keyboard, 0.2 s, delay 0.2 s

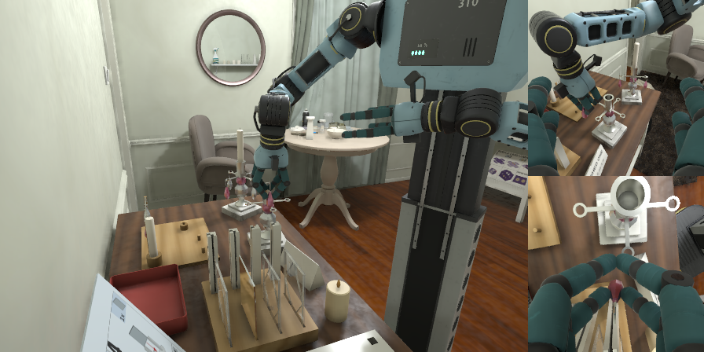R 13 310 788, -5 97 23, 98 1 18, 0, tips 19 -6 130, 19 7 131, -19 12 131, -19 -13 131. L 218 118 718, -74 17 65, 66 0 75, 112, tips 19 66 131, 19 -66 131, -19 -66 131, -19 66 131. Base. Camera 1306, 0 32 95, 100 0 0

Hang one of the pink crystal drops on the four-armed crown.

R> d2 f26 w1 q1
